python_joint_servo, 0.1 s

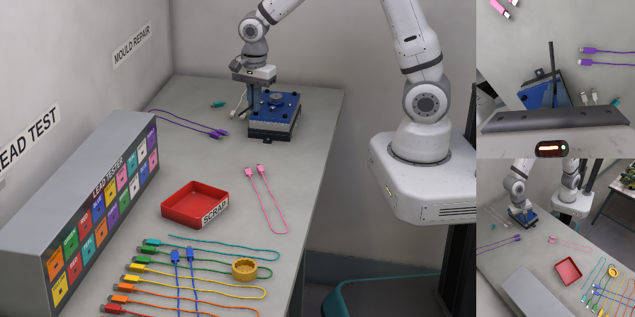R joints 22 17 116 0 47 -76, 475 -168 95, -1 0 -100, 80 -59 -1, 5. Torso joints 427. Camera 700 1520 881, -9 -87 -49, -99 11 -1
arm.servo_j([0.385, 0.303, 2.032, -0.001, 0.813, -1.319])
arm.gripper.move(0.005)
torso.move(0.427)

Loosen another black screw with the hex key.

arm.servo_j([0.383, 0.296, 2.044, -0.005, 0.808, -1.715])
arm.gripper.move(0.000)
